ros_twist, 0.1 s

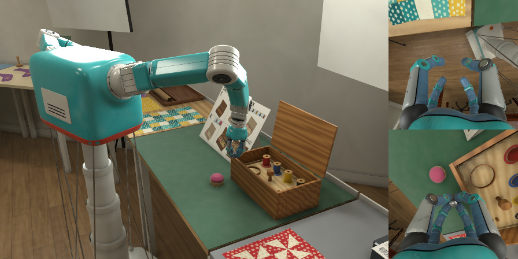R 338 -467 156, -1 12 -99, -12 -99 -12, 12, tips 0 -12 123, 12 0 123, 0 14 123, -14 0 123. L 335 361 198, 1 -1 -100, 27 -96 1, 45, tips 0 29 123, 29 0 123, 0 -29 123, -30 0 123. Base. Camera -698 -1231 825, 67 63 -40, 68 -74 -3

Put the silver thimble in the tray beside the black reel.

right_twist: {linear: {x: 0.012, y: -0.215, z: -0.006}, angular: {x: -0.03, y: 0.01, z: 0.28}}
right_gripper: {position: 0.000}
right_thumb: {thumb_x: 0.000, thumb_y: 0.000, thumb_z: 0.000}
right_index: {index_x: 0.000, index_y: 0.000, index_z: 0.000}
right_middle: {middle_x: 0.000, middle_y: 0.000, middle_z: 0.000}
right_ring: {ring_x: 0.000, ring_y: 0.000, ring_z: 0.000}
left_twist: {linear: {x: 0.000, y: 0.000, z: 0.000}, angular: {x: 0.00, y: 0.00, z: 0.00}}
left_gripper: {position: 0.046}
left_thumb: {thumb_x: 0.000, thumb_y: 0.000, thumb_z: 0.000}
left_index: {index_x: 0.000, index_y: 0.000, index_z: 0.000}
left_middle: {middle_x: 0.000, middle_y: 0.000, middle_z: 0.000}
left_ring: {ring_x: 0.000, ring_y: 0.000, ring_z: 0.000}
cmd_vel: {linear: {x: -0.005, y: 0.001}, angular: {z: -0.01}}
